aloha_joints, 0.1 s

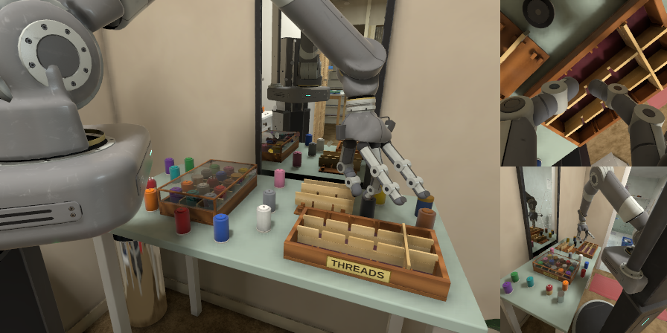R joints -46 48 -40 98 12 53 65, 613 122 116, 3 -17 -98, 15 -97 18, 10, tips 0 -18 175, 30 125 157, 0 16 178, -30 123 158. Torso joints 786. Base. Camera 222 -392 375, 23 92 -32, 97 -24 -1
[-0.809, 0.843, -0.692, 1.712, 0.211, 0.929, 1.135, 0.07, 0.000, -0.018, 0.175, 0.030, 0.125, 0.157, 0.000, 0.016, 0.178, -0.030, 0.123, 0.158, 0.786, 0.000, 0.000, 0.000]

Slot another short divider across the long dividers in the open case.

[-0.855, 0.876, -0.721, 1.678, 0.236, 0.996, 1.271, 0.07, 0.000, -0.018, 0.176, 0.030, 0.125, 0.157, 0.000, 0.015, 0.178, -0.030, 0.125, 0.157, 0.786, 0.000, 0.000, 0.000]
